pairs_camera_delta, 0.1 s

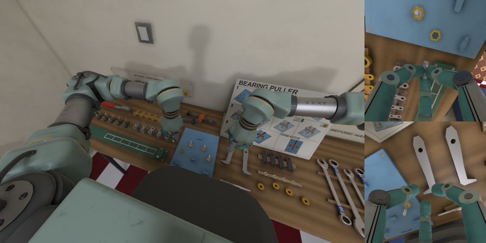R 223 106 526, 0 65 76, 24 74 -63, 23, tips 0 -19 147, 17 10 147, -16 10 147. L -41 68 552, 0 65 76, 42 69 -59, 2, tips 0 9 146, 8 -4 146, -8 -5 146. Base. Head 19 48. Camera 564, 0 -65 -76

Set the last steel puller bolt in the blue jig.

R: position x=+77 y=+16 z=-19 rotation rx=-0.2 ry=-15.3 rz=-18.5 grip=+1 thumb thumb_x=+0 thumb_y=+1 thumb_z=-1 index index_x=+0 index_y=+0 index_z=+0 middle middle_x=+0 middle_y=+0 middle_z=+0 | L: position x=+38 y=+21 z=-13 rotation rx=+0.0 ry=+6.3 rz=+7.0 grip=-2 thumb thumb_x=+0 thumb_y=-9 thumb_z=-5 index index_x=-9 index_y=+6 index_z=-6 middle middle_x=+10 middle_y=+6 middle_z=-6 | base forward=+0 left=+0 turn_left=+0.0
